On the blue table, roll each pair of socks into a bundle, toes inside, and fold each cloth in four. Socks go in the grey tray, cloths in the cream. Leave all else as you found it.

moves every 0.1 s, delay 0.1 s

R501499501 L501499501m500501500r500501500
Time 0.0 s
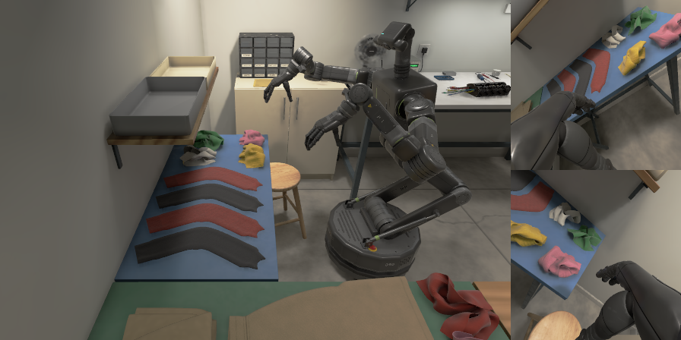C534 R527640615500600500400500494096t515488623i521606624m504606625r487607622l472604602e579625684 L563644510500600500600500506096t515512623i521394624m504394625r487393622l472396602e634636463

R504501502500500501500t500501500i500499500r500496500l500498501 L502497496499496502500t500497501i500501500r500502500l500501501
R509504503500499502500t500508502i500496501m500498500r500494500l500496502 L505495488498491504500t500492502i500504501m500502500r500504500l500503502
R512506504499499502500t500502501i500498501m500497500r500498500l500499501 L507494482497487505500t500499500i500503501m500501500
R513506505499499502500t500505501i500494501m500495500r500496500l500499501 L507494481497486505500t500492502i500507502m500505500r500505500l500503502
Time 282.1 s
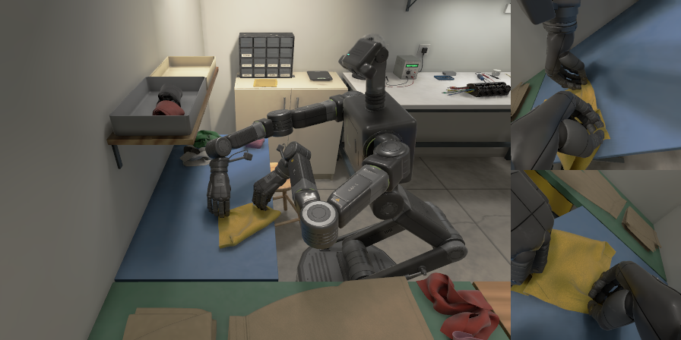C534 R473683460500600498507498400002t515541621i521559624m504559624r488557621l472558609e524635538 L507683471498600500595502530000t516458622i521444625m504444624r488447622l472445609e541643401

R502487506501506501500 L503488499500505499500i499505499l500501500
R502483508500508501500 L503484499500506500500t500495499m500501500r500501500
R502483507500508500500 L503483499500507500500t500495498l500501500
R501484507501507500500 L503483498500507499500t501494498i500506498m500502500r500502500l500501500
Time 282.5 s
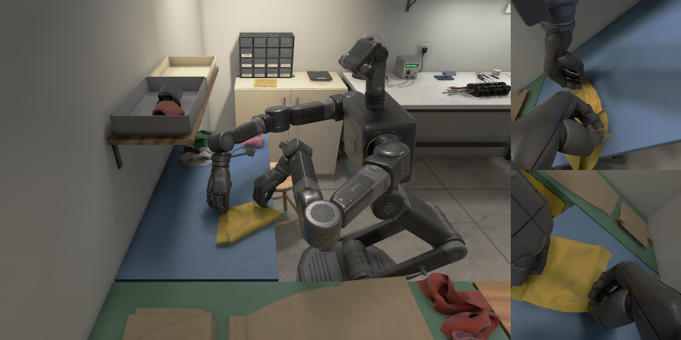C534 R473678462500600499498499400001t515542621i521558624m504559624r488557621l472558609e522633544 L507678470499600500597501523000t515458623i521444625m504445624r488448622l472446609e542640399

R501483507501507500500m500499500 L502483498500507499500l500502500
R503480511499510500500 L502481498500510501500
R505477516498512501500i500498500e495485532 L503478498500513502500
R506476519498513501500r500499500l500499500e496482534 L503476499501514503500t500493498
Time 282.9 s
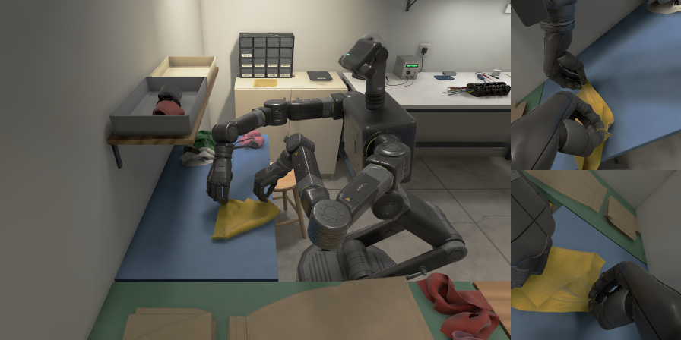C534 R474671465499600499484499401001t515542621i521558624m504558624r488557621l472558609e520629551 L508671469499600500600501510000t516458623i521445625m504446625r488449622l472448609e545636395

R506475518497513500500t501502500 L503475499501515503500e515486485
R506476517497513500500 L503476498500515502500
R506475517497513501500m500499500 L503475498500514502500r500501500
R506476518497513501500i500498500r500499500l500499500 L503476498501514503500i499507498m500502499
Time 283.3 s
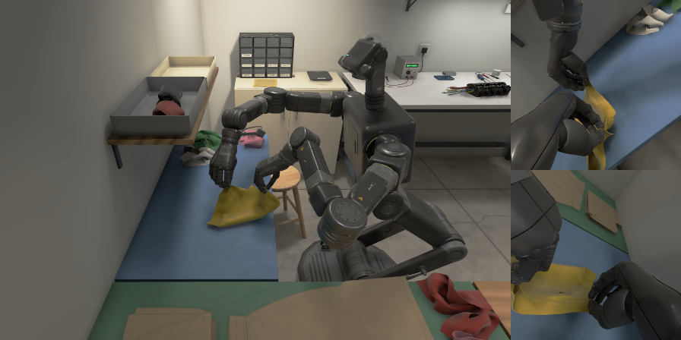C534 R476660473497600496466495406000t515542621i521557624m504558624r488556621l472558609e519621566 L509661468495600501599505488000t516458623i521444625m504446625r488449622l472448609e551631389

R506476518497514500500 L502476498501515503500
R506476518498514500500t501503500m500499500 L502477499500515503500
R505478517498512500500i499497499r500499500 L502478499500513502500l500501500
R503486511499507500500m500498500l500499500 L502485499500508501500
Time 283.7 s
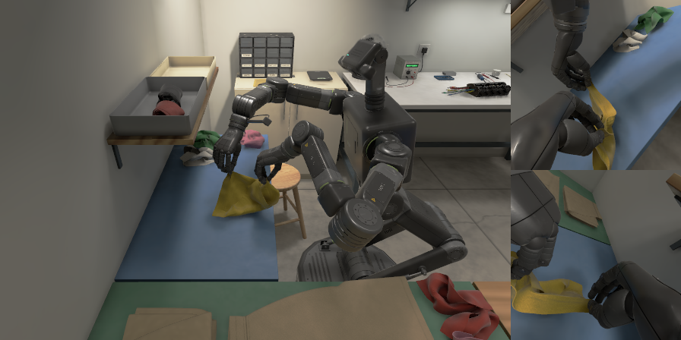C534 R478650480495600493447491416000t516542622i521557625m504557624r488555621l472557609e521614576 L509651467491600503594509466000t515458623i521445625m504447624r488450622l472448609e557628384

R502495504t500504499i499496499r500498500e502494503
Rl500498500
Ri500495499m500498500
Rt501505498
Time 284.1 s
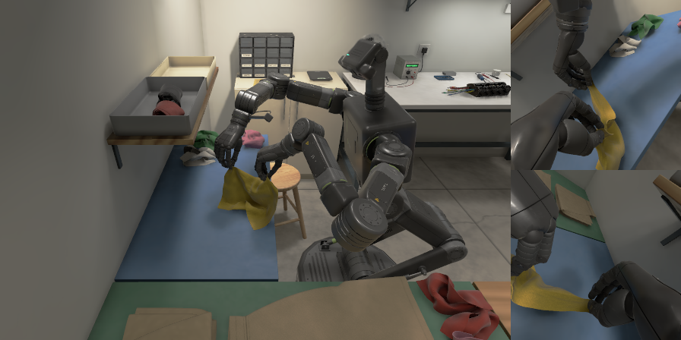C534 R478648481495600492444491418000t515542622i520557625m504556625r488553621l472555609e522611579 L510648466491600504592510462000t515458623i521445625m504447624r488450622l472449609e559627383

Rr500499500
Rt501506498i500495498m500498499l500499500
hold
hold
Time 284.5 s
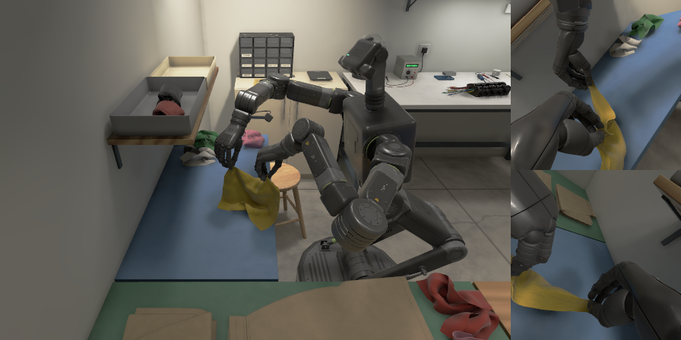C534 R478648481495600492444491418000t516542623i521557625m504555624r488552621l472554609e522611579 L510648466491600504592510462000t515458623i521445625m504447624r488450622l472449609e559627383

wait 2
R507490509499506502500 L501491501500505501500
R513481517498511503500 L501482500501510502500
R515477521497512503500 L501478500501511502500
R515479520497512502500 L501478500501512501500
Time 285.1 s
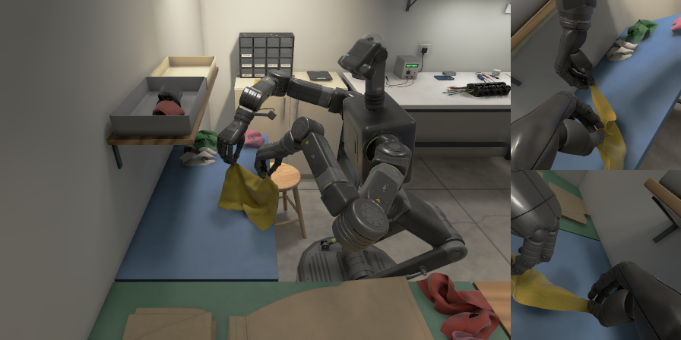C534 R481645485492599491438488423000t516542623i521557625m504555624r488552621l472554609e524607583 L509645466490599505589511456000t515458623i521445625m504447624r488450622l472449609e560626383

R515479520498512502500 L500479499501512501500
R515479520498512502500 L499479499501511501500
R515479520498512502500 L500479499501511501500
R515480519498511502500 L500480500501512502500
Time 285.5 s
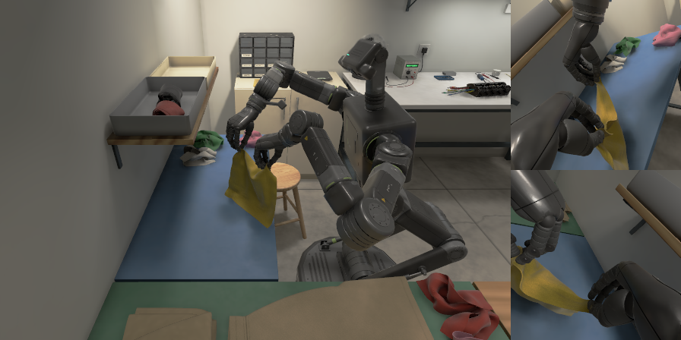C534 R487636493487599489425483436000t516542623i521557625m504555624r488552621l472554609e528601592 L509636466490599508580513441000t515458623i521445625m504447624r488450622l472449609e561625382

R516484516498511502500e511484510 L498484501500511501500e498496501
R517488513499510501500 L496488502500510500500
R517490512500510501500 L496490502500510500500
R518491511500510501500 L495491502500510500500
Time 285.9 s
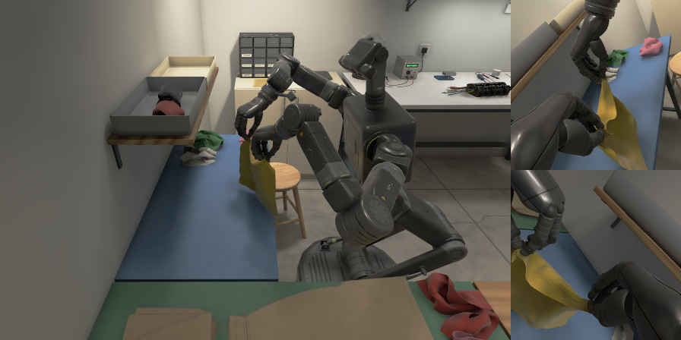C534 R493629500482598489416479449000t515542623i521557625m504555624r488552621l472554609e533595597 L508629466490599511569515429000t515458623i521445625m504447624r488450622l472449609e560623382

R518490511499510502500 L495491502500509500500
R517490511499510502500 L496490503500509500500
R517490512500510501500 L496490503500510500500
R517491511500509501500 L496491502500510500500
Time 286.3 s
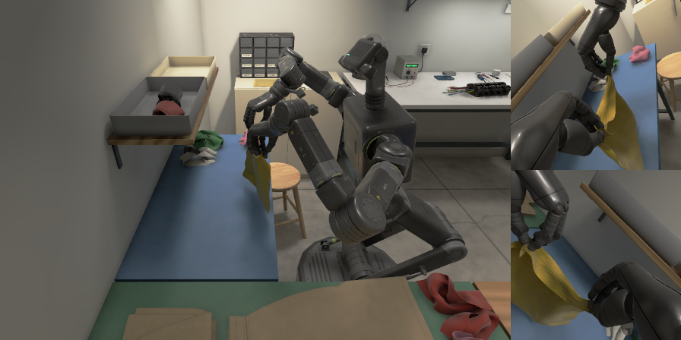C534 R499626504479597491411477461000t515542623i521557625m504555624r488552621l472554609e536590598 L506626466491599512559515421000t515458623i521445625m504447624r488450622l472449609e557623385

R511494507 L498494502
R504498503500502500500
R501499501 L501499501500500501500
hold
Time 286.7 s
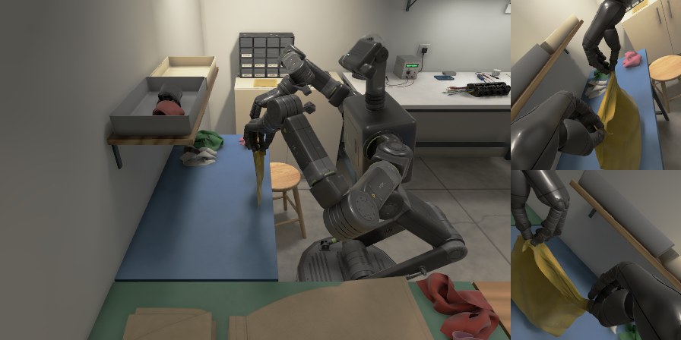C534 R504623507477597492408475471000t515542623i521557625m504555624r488552621l472554609e538587598 L505623467493599513550515415000t515458623i521445625m504447624r488450622l472449609e554623387

L501499501500500500500
hold
hold
hold
